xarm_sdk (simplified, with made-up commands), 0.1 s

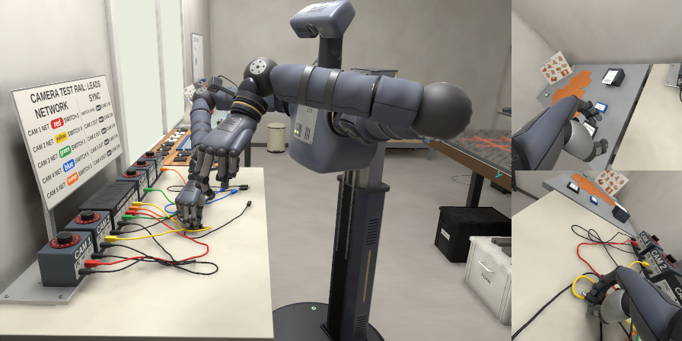R 450 -68 16, -5 5 -100, 66 76 1, 11, tips 15 34 125, 24 60 126, 6 60 125, -10 40 66, -21 39 60. L 495 362 300, 5 -6 -100, -82 -58 0, 33, tips 15 -22 124, 23 -71 125, 6 -71 125, -10 -40 66, -22 -39 59. Base. Camera 661 995 544, -34 -89 -31, -93 35 1
right.set_servo_cartesian([450.0, -67.5, 16.1, 179.6, -3.8, 139.1])
right.set_gripper_position(96)
right.move_thumb(15.1, 34.4, 124.9)
right.move_index(23.6, 60.2, 125.7)
right.move_middle(6.2, 60.4, 125.4)
right.move_ring(-9.6, 40.2, 65.7)
right.move_little(-21.3, 38.9, 59.5)
left.set_servo_cartesian([495.0, 361.8, 300.4, -179.8, -4.3, -54.7])
left.set_gripper_position(296)
left.move_thumb(14.9, -22.4, 124.2)
left.move_index(23.3, -70.8, 125.0)
left.move_middle(6.1, -71.0, 125.4)
left.move_ring(-9.8, -40.0, 66.0)
left.move_little(-21.5, -39.5, 59.3)
base.move(0.0, 0.0, 0.0)

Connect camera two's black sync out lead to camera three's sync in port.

right.set_servo_cartesian([448.8, -68.9, 12.7, 180.1, -3.9, 139.1])
right.set_gripper_position(0)
right.move_thumb(17.1, 51.4, 118.9)
right.move_index(22.6, 51.2, 122.7)
right.move_middle(6.2, 52.4, 122.4)
right.move_ring(-9.6, 40.2, 62.7)
right.move_little(-21.3, 38.9, 57.5)
left.set_servo_cartesian([495.1, 361.3, 300.6, -179.8, -4.3, -54.7])
left.move_thumb(15.1, -22.5, 124.8)
left.move_index(23.5, -70.2, 125.2)
left.move_middle(6.5, -70.9, 125.2)
left.move_ring(-9.9, -40.1, 65.6)
left.move_little(-21.0, -39.6, 58.4)
